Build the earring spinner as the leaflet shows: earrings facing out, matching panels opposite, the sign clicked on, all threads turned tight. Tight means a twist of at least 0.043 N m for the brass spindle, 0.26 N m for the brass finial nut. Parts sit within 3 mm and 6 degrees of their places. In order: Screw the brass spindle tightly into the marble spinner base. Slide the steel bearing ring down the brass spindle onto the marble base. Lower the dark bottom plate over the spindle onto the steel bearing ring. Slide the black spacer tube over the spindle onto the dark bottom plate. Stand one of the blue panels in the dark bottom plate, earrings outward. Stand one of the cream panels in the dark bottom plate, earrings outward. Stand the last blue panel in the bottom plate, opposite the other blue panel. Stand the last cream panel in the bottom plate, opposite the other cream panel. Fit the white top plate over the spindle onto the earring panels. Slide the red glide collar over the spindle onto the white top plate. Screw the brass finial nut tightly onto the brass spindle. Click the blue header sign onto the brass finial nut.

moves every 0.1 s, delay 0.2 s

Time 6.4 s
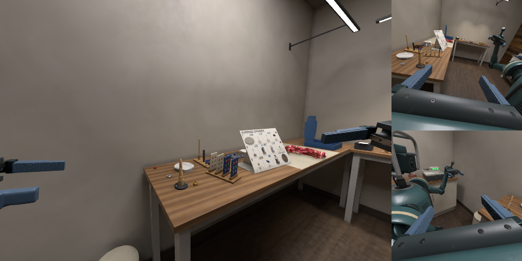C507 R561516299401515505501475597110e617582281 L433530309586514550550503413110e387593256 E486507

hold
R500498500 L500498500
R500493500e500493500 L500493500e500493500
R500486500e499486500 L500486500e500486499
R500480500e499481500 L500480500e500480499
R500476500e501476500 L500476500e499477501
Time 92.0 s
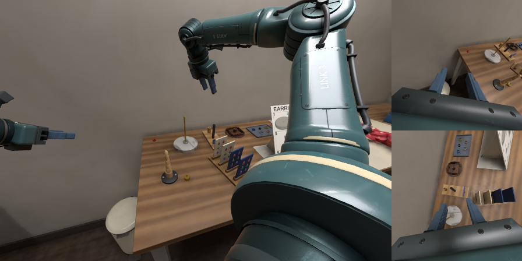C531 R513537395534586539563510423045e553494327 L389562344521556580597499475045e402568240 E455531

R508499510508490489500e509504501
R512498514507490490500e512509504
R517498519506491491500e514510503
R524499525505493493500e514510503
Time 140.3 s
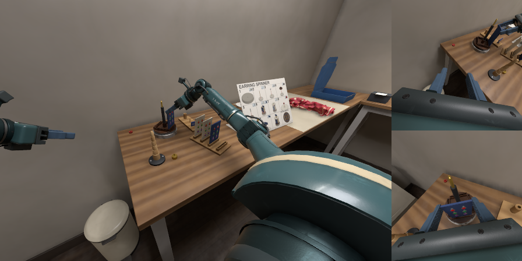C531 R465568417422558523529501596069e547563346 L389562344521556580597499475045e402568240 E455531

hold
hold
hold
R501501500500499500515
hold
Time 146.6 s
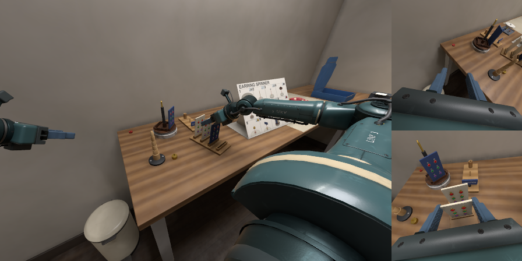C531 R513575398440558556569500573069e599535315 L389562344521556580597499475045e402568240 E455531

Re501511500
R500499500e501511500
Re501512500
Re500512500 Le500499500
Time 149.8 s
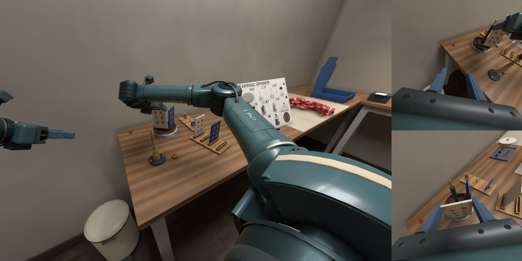C531 R453562404515558580598500482069e520532346 L389562344521556580597499475045e402568240 E455531

R498500506
R500500502500500500500
hold
hold
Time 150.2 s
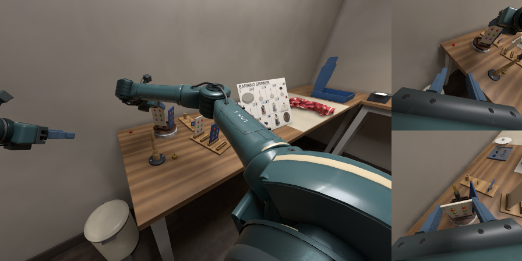C531 R451562409519558579597500476069e512533344 L389562344521556580597499475045e402568240 E455531

R501502500
R501505501499500500500
R501507501
R501508500499501501500
R501508500
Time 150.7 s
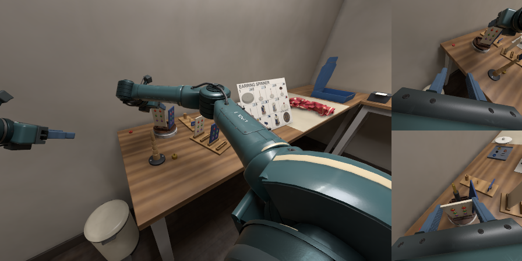C531 R451563409519559579597500476069e512533344 L389562344521556580597499475045e402568240 E455531

R500507500
R500507500
R500506500
R500505500
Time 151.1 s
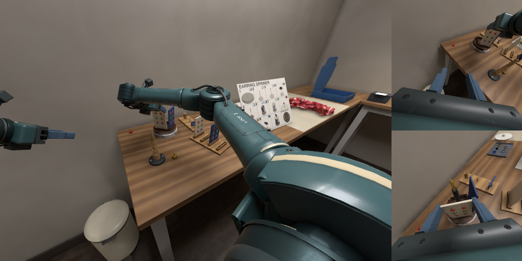C531 R452566409520559578597501475069e512535344 L389562344521556580597499475045e402568240 E455531

R500504500
R500503500
hold
hold
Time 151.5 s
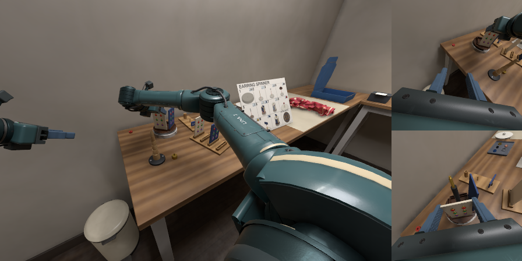C531 R452569409520559578597501475069e512536345 L389562344521556580597499475045e402568240 E455531

hold
R501500500500498500500
R502500500500496500500
R503499500500494500500
R503499500500491500500
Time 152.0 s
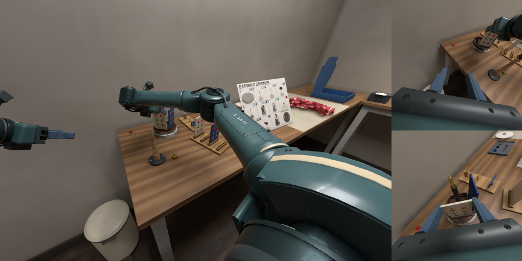C531 R452569409519559578597501476069e513536345 L389562344521556580597499475045e402568240 E455531

R504499500500488500500
R506500500500486500500
R507500500500484499500
R507500500500484499500
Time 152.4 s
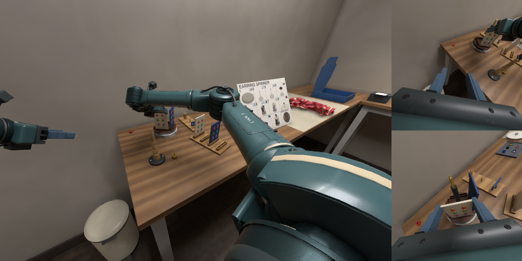C531 R453569409508559580599501490069e521536347 L389562344521556580597499475045e402568240 E455531

R507500500499484500500
R507501501499484500500
R506500501500484499500
R506500501500484499500
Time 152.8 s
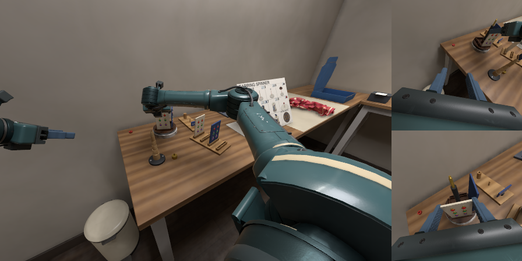C531 R456569409488559580599501514069e535537348 L389562344521556580597499475045e402568240 E455531

R507500502500484500500e526500497
R507501503499483500500
R506500503499483499500
R506501503500484499500
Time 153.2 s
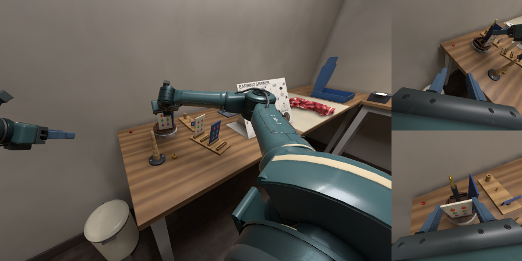C531 R459569410469559575592501538069e547538348 L389562344521556580597499475045e402568240 E455531

R506501503500484499500
R506500504500484499500
R506500504500484499500
R506500504500484499500
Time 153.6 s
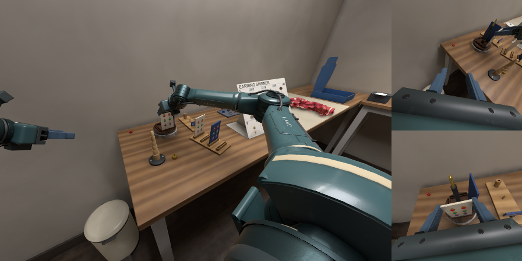C531 R461569412449559562578500563069e558539345 L389562344521556580597499475045e402568240 E455531

R505501505499484499500
R505501505499484499500
R504501505500484499500
R504500506501484499500
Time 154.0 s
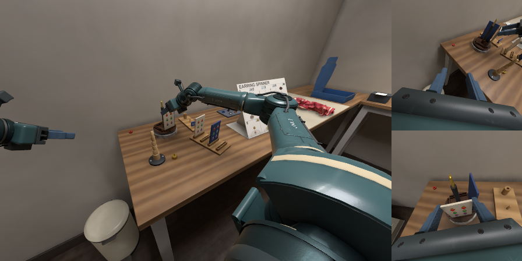C531 R463569413436559550562501578069e560540345 L389562344521556580597499475045e402568240 E455531

R504501506500484498500
R503501505500485499500
R502500504501487499500
R502500503501489499500
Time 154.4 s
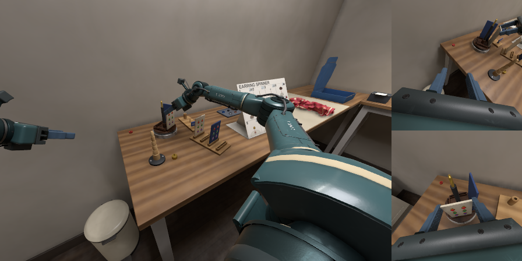C531 R465569416425559530538501592069e557543346 L389562344521556580597499475045e402568240 E455531

R501500503500493499500
R501501502500496499500
hold
hold
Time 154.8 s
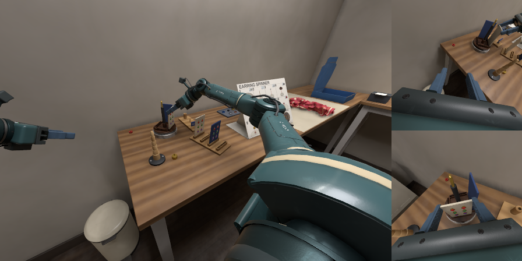C531 R465569417422559520526501597069e553544347 L389562344521556580597499475045e402568240 E455531

R501501500500500499515
hold
hold
hold
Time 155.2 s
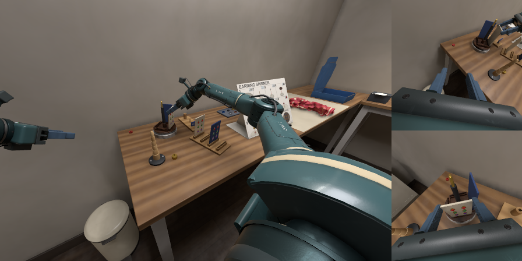C531 R466569418422559519524500597074e553544347 L389562344521556580597499475045e402568240 E455531

hold
hold
hold
Re500505501
Re498511500 Le501501500
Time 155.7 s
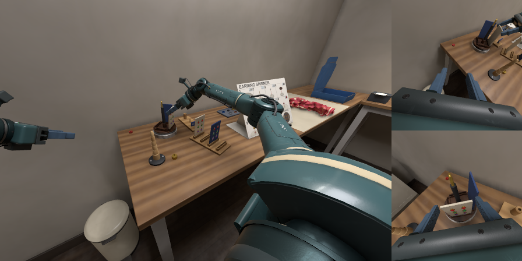C531 R466569418422559519524500597084e552544347 L389562344521556580597499475045e402568240 E455531

Re497514500
Re497513500
Re497514499
Re495514500
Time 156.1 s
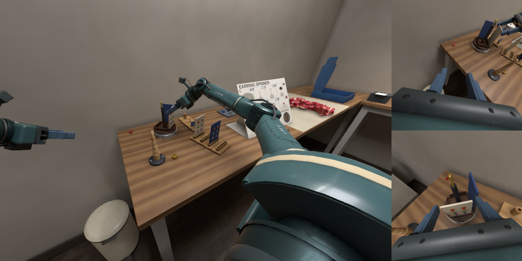C531 R466569418422560519524500597084e552548347 L389562344521556580597499475045e402568240 E455531

Re494514500
R499500500e492514500
Re492514499
Re492515498
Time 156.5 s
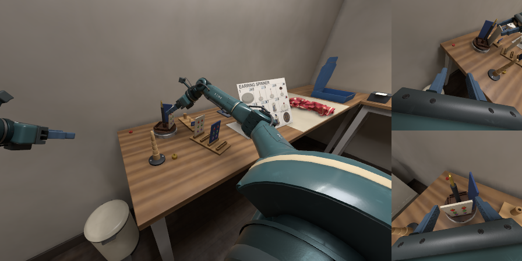C531 R466569418422560519524500597084e550554347 L389562344521556580597499475045e402568240 E455531

Re491515498
Re488514499
Re488513498
Re487513498
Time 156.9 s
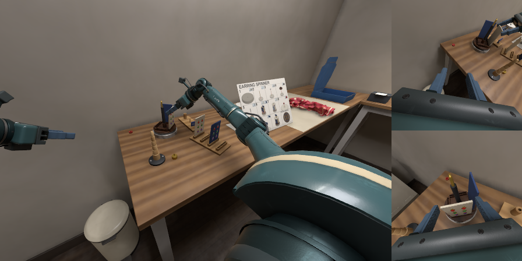C531 R466569418422560519524500597084e546560347 L389562344521556580597499475045e402568240 E455531

Re485513498
R500500500e484512498
Re488509497
hold
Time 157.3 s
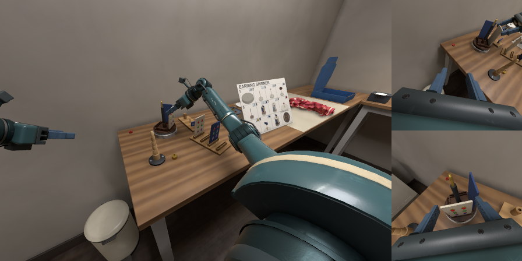C531 R466569418422560519524500597084e540566346 L389562344521556580597499475045e402568240 E455531

hold
hold
R502498500
R506496499
R511492497
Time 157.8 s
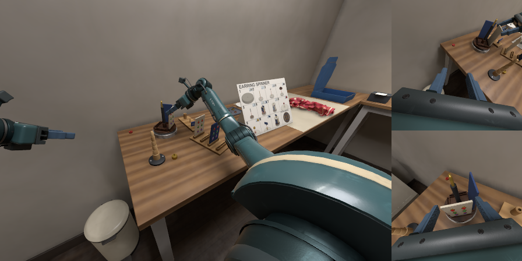C531 R466569418422560519524500597084e537568345 L389562344521556580597499475045e402568240 E455531

R515489496500501501503
R522489493500503501500
R528491489500504500500e526509494
R535494484500507500500e535514489
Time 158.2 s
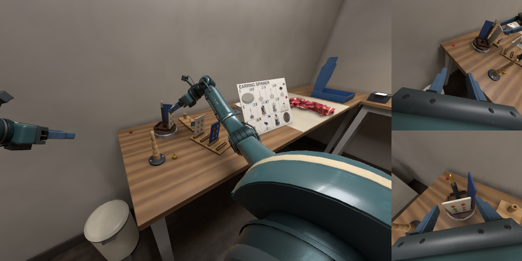C531 R471565416422559520525500597087e543569345 L389562344521556580597499475045e402568240 E455531

R539497480500510501500
R542500477500511501500
R543502476500512501500e546514475
R544502475500513501500e538517472
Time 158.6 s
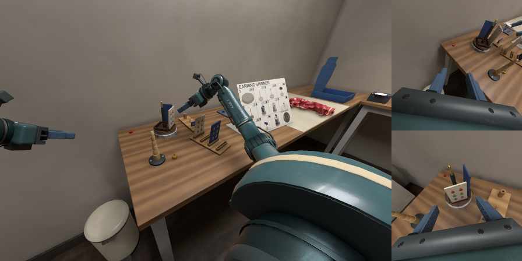C531 R485563410424559528535500594087e556574340 L389562344521556580597499475045e402568240 E455531

R544502475499513501500e528521472
R545502475499513500500e519524472
R545503476500513500500e512526472
R541503478500512500500e507524475
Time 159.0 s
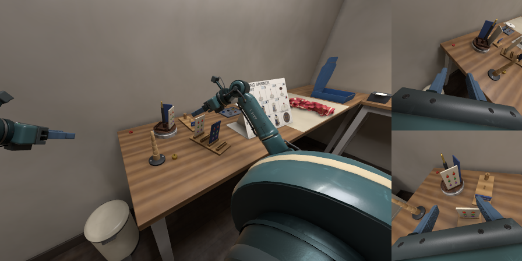C531 R503563399430558542552500586087e573581329 L389562344521556580597499475045e402568240 E455531

R535503481499510500500
R524502487499507500500
R515502492500504500500
R508502497500502500500
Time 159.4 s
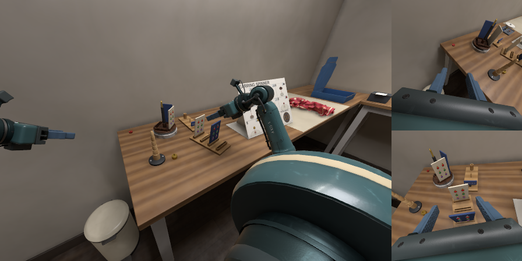C531 R521564389438557554566500575087e577591318 L389562344521556580597499475045e402568240 E455531

hold
hold
hold
R498504501
